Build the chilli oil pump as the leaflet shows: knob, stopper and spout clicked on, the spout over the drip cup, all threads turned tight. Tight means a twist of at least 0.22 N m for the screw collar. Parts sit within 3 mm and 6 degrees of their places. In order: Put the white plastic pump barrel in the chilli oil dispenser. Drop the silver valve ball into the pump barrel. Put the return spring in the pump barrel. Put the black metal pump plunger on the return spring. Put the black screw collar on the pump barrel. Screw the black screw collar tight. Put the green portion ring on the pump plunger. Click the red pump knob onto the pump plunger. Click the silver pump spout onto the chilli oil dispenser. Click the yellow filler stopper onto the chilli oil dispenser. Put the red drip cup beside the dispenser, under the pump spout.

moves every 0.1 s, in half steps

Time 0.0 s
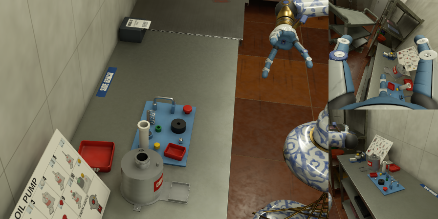C541 R599688525480517403402499520142t500418647i571541647m429541647e691669574

hold
B502503499
B508510498
B517520496
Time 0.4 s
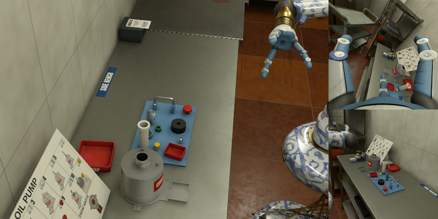C541 R597688523480517404402499520142t500418647i571541647m429541647e690669573

B525529495
B532537493
B537543492
B540547490
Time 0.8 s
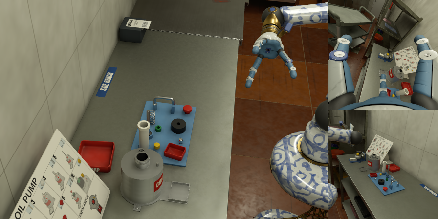C541 R581688510478517404403499522142t500418647i571541647m429541647e677669559

B542549490
B541549490
B540547491
B536543492
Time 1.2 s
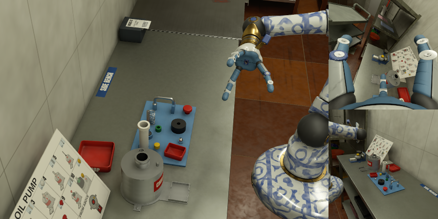C541 R561688493475517405403499525142t500418647i571541647m429541647e659669540

B531536493
B523528494
B516519496
B507509498
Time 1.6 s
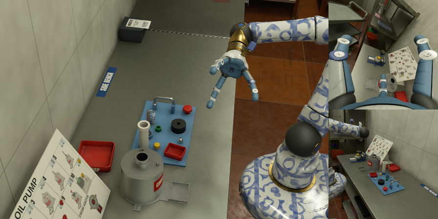C541 R550688485474517405404499527142t500418647i571541647m429541647e647669528

hold
hold
hold
hold
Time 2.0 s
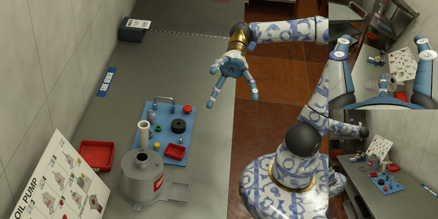C541 R550688485474517405404499527142t500418647i571541647m429541647e647669528

R485510509504500500500t500504500i496498500m504498500
R470522521509500500500t500510500i492495500m508495500
R454532528521498501500t500512500i490494500m510494500
R446538535531496501500t500510500i491495500m509495500
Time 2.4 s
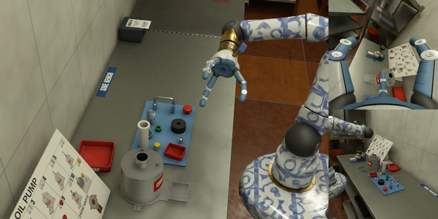C541 R543694490475527407403496525125t500429647i561535647m439535647e640666527

R441540534538496502500t500507500i491495500m509495500
R441540534540498501500t500505500i491495500m509495500
R443538534540498501500t500505500i491495500m509495500
R443538534541498503500t500506500i491495500m509495500
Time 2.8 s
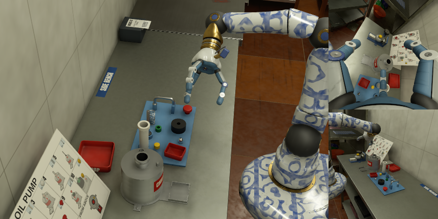C541 R531703498477551417403488520104t500437647i551529647m449529647e624662523

R441540534541498503500t500507500i491495500m509495500
R443540534540498501500t500508500i491495500m509495500
R443542534540498501500t500508500i490494500m510494500
R443542534541498503500t500508500i491495500m509495500
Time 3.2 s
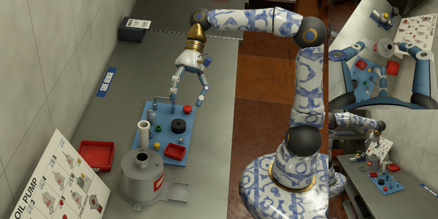C541 R519712505478572435402482512081t500447647i540523647m460523647e613663525

R443542534541498503500t500508500i496497500m504497500
R443542534541498503500t500508500i497498500m503498500
R445544533541498503500t500500499i498499499m502499499
R446546530541498503500t500511498i483490495m517490495
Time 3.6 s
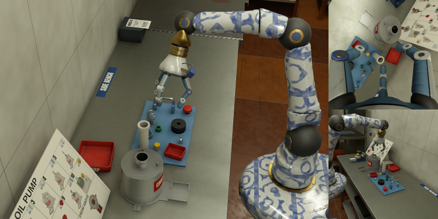C541 R508722512479588457403478504069t500453647i535520647m465520647e603666528

R446548530541498503500t500503500i499500500m501500500
R448550531541498503500t500504501i503502501m497502501
R452554529541498503500t500500501
R456558525538496502500t500501500e460506481
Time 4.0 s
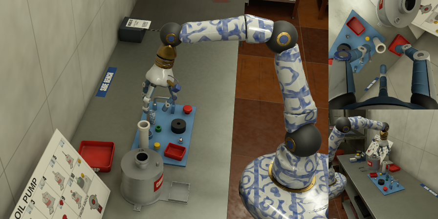C541 R497733519478596483403477495064t500459647i534520647m466520647e594668527

R466560518532498503500e466508489
R476560511523500502500e477512507
R488546508512500503500
R495528503505500502500
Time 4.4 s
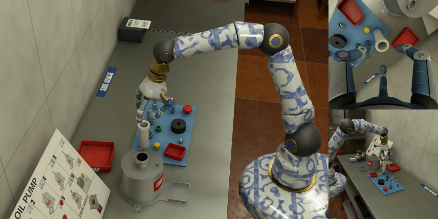C541 R493744522477597496403477490065t500459647i535520647m465520647e588670527

R500512500
R500504500
hold
hold
hold
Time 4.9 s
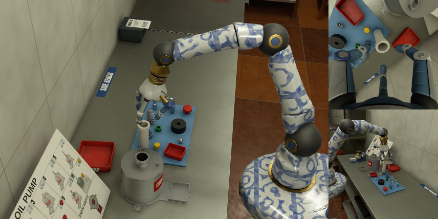C541 R492745522477597497403476490065t500459647i535520647m465520647e588670528

R496510497500498500500
R493524494498496501500
R495538494
R498544496t500503500i497498500m503498500
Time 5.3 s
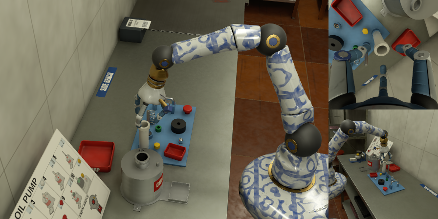C541 R492750521476597496404476489065t500459647i535520647m465520647e586672529

R500538500t500509500i493496500m507496500
R500524500t500506500i496498500m504498500
R500510500t500505499i493496498m507496498
Rt500502500i498499500m502499500
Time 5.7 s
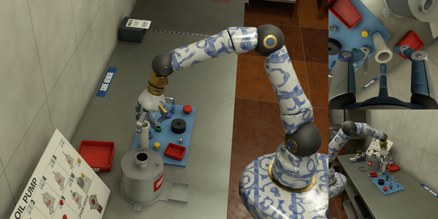C541 R491755521476597496404476489053t500466647i530518647m470518647e585673530

Rt500505500i496498500m504498500
Ri497498501m503498501
Rt500505500i496498500m504498500
Rt500501500i499499500m502499500
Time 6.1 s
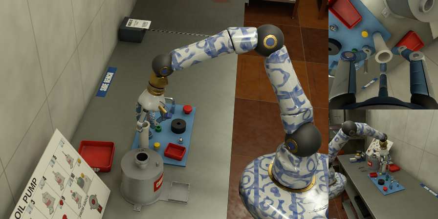C541 R492756521476597496404476489042t500471646i525515647m475515647e585673530

Rt500506498i492495497m508495497
Rt500511496i485491494m514492494
Rt500515494i481489491m519489491
hold
Ri483491492m517491492
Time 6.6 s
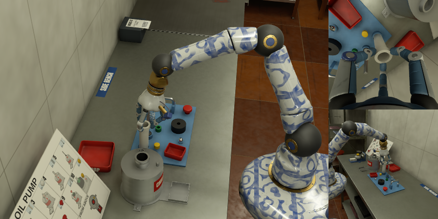C541 R492756521476597496404476489036t500474646i523513646m477513646e585673530

hold
hold
R500480500
R499458498
R500430491
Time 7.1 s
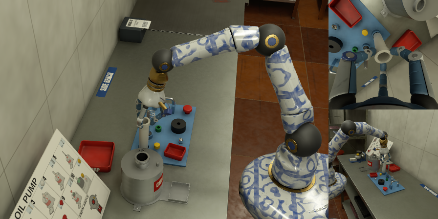C541 R491750521476597496404476489036t500474646i523513646m477513646e586672530

R501408484
R501400469500502500500e508482465
R499404452501502497500e501484460
R499410436501502497500e493486461
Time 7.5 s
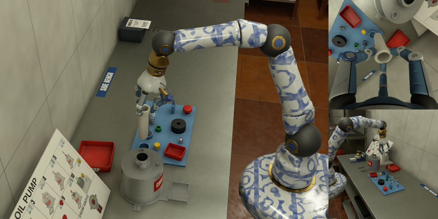C541 R492729513477597496403477490036t500474646i523513646m477513646e588669523

R501418431e490490465
R503426421499502498500
R500436411e478502477
R498456406499502498500e472506478
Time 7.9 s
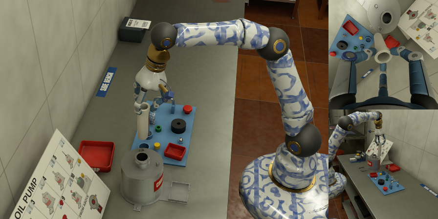C541 R492714495478597497403478491036t500474646i523513646m477513646e585667517

R498476406
R499498419
R500518440500500500500e481508493
R501524469e487508506
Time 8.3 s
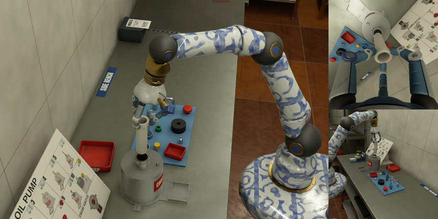C541 R492715480479598497403479492036t500474646i523513646m477513646e580669513

R498518492
R500510500500500500500
hold
hold
hold
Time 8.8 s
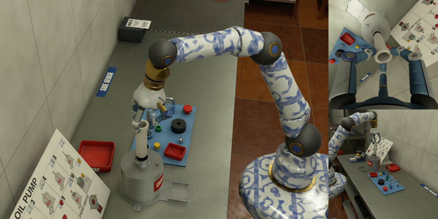C541 R492717479479598497403479492036t500474646i523513646m477513646e579669513

hold
hold
R500510500499500498500
R500526500
R500550500499500498500
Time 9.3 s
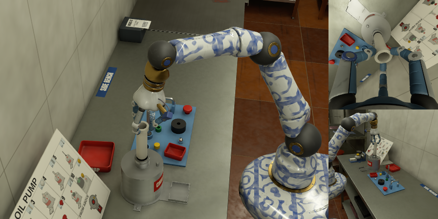C541 R492720480480598497403479492036t500474646i523513646m477513646e579670514

R500570500
R500582500
R500586500
R502578499e494506507
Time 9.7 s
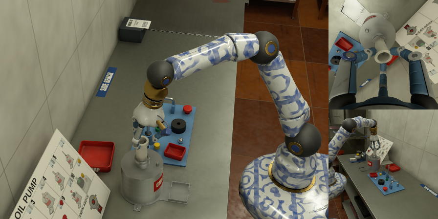C541 R492736479480598497402480492036t500474646i523513646m477513646e578671517

R502564499e495504503
R502542499
R500526500t500510497i487493495m513493495
R500512500t500504499i495497499m505498499
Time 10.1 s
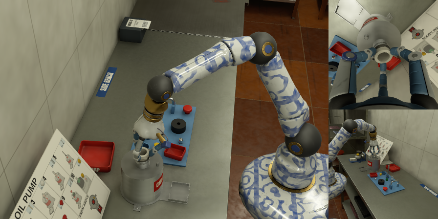C541 R492747479480598497402480492036t500474646i523513646m477513646e577672518

Rt500499500i501500500m499500500
Ri501501500m499501500
Rt500498499i501501499m499501499
Rt500498500i501501500m498501500
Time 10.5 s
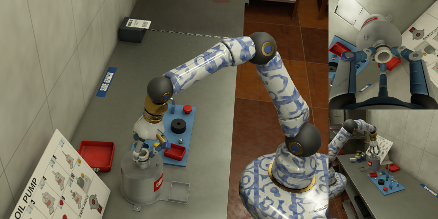C541 R492747479480598496402480492041t500472646i525514646m475514646e577672518

Rt500497500i502501500m498501500
Ri503502500m498501500
Rt500498500m498501500
Rt500498500i502501500
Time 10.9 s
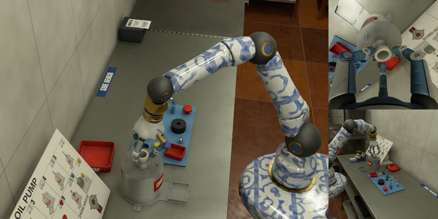C541 R492747479480598496402480492046t500469646i527515646m473515646e577672518

Rt500498501m498501501
hold
hold
R502482504
R505464511502496499500
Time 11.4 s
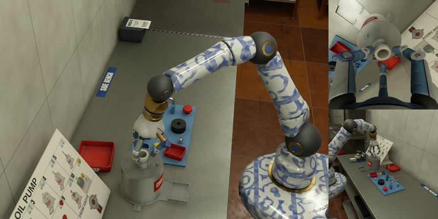C541 R492745480480598496402480491049t500467647i528516646m471516647e577672518

R519448531503486496500
R535444554502476495500t500503500i499499501m503499500
R545458572504470494500t500506500i494497501m505497500
R552478582504464494500i492496501
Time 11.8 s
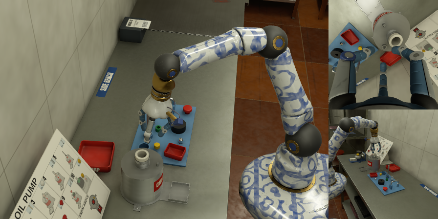C541 R500735492483599496405483473042t500471647i525514647m474515647e585669522

R553502583506462493500t500506500i495498500m505497500
R552522586506462493500t500505500i496498500m505497500
R549540581505464491500t500504499i495497498m505497498e536504538
R545550576505464491500t500502500i498499500m502499500
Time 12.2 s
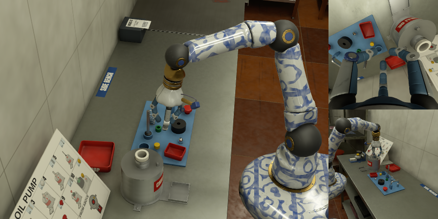C541 R510741509489599495415488448030t500477646i519511646m480511646e595669530

R542558571506462493500
R539564568506462493500
R537568564506464493500
R534572559506464493500
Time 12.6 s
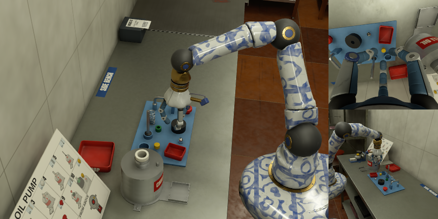C541 R519755523495600496433494426030t500477647i520512647m480512647e600673540

R532578554506464493500
R529580548506466493500
R521572534505474496500
R513560523503484496500
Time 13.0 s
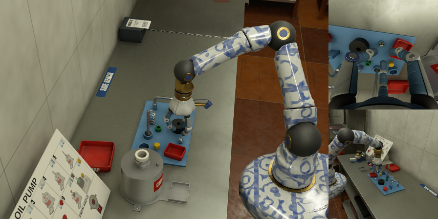C541 R524771532499600498450498413030t500477647i520512647m480512647e600680549

R507542510501492497500
R502526504
R502512499
hold
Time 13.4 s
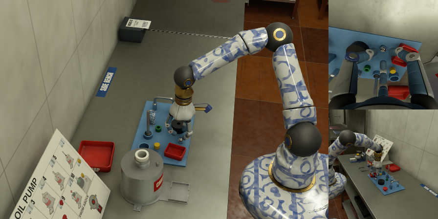C541 R525776533500600499452499412030t500477647i520512647m480512647e599683551

hold
hold
R500508500
R500520500501500502500
R500532500
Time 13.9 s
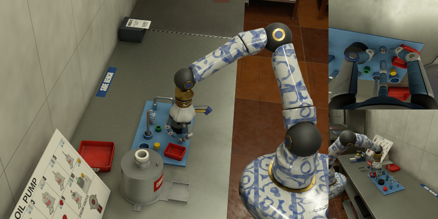C541 R524779533499600499452499412030t500477647i520512647m480512647e598683552

R500534500t500503500i497498500m503498500
R500528500t500505500i495497500m505497500
R500518500t500505500i495497500
R501510502i498499500
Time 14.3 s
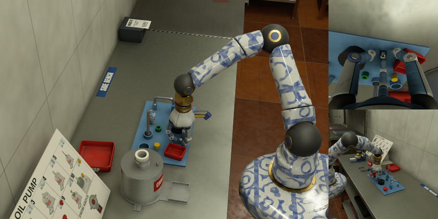C541 R525784533499600499452499412020t500482647i515509647m484509647e596685553

Rt500504498i494497497m505497497
Rt500502500i498499500m502499500
Rt500503499i496497498m504498498
Rt500506498i492495496m508496497
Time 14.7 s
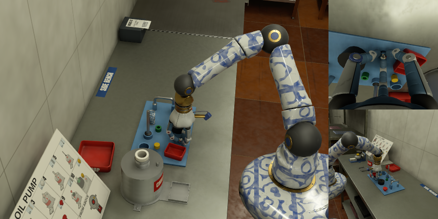C541 R525784533499600499452499412016t500484646i514508647m486508646e596686553

Rt500509495i487492492m513493493
Rt500509495
hold
Rt500508496i488494494
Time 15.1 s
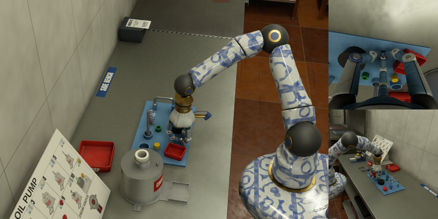C541 R525784533499600499452499412013t500486645i512507645m487507646e596686553

hold
hold
R498482496
R496460491
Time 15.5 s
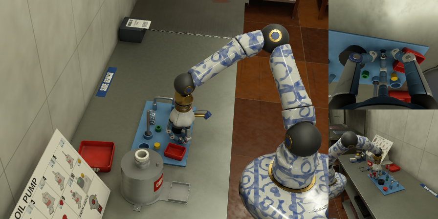C541 R524782533499600499452499412013t500486645i512507646m487507646e596685553

R484436476
R475420461502498499500
R468414451
R465414446500500500500
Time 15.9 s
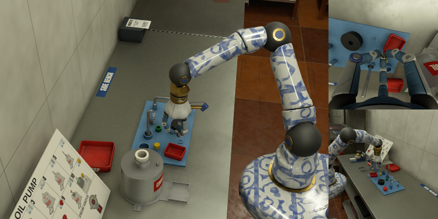C541 R519765524499600500453500412013t500486645i512507646m487507646e596680547

R463416440
R461422436
R459426433
R457430432
